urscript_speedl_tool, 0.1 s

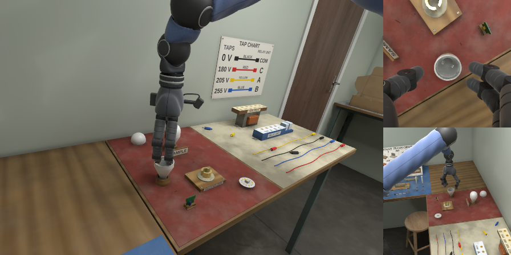R -36 289 511, 1 100 0, -4 0 -100, 73, tips 0 -51 177, 15 45 178, -15 45 178. Base. Camera 405, 5 39 92, 99 -12 0

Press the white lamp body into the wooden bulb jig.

speedl(in_tool([0.004, -0.005, 0.010, 0.02, -0.03, -0.06]), a=5)
rq_move(157)
set_thumb([0.000, 0.120, -0.010])
set_index([0.000, -0.085, -0.010])
set_middle([0.000, -0.085, -0.010])
set_base([0.000, 0.000, 0.00])
